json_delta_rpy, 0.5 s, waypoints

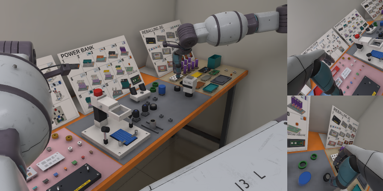R 798 -364 105, -1 0 -100, 65 -76 -1, 43, tips 21 26 153, 30 90 154, 6 90 155. L 726 419 224, 0 0 -100, -94 34 0, 119, tips 22 14 152, 30 -130 154, 6 -130 154. Base. Camera 129 645 608, 59 -66 -47, -75 -66 -2

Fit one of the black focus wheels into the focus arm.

{"right": {"position": {"x": -0.5, "y": -0.1, "z": -82.9}, "rotation": {"roll": 0.0, "pitch": -0.2, "yaw": 0.1}, "thumb": {"thumb_x": 0.1, "thumb_y": -0.1, "thumb_z": 0.0}}, "left": {"position": {"x": -0.3, "y": 0.1, "z": -0.3}}, "base": {"forward": -0.1, "left": 0.0, "turn_left": 0.0}}
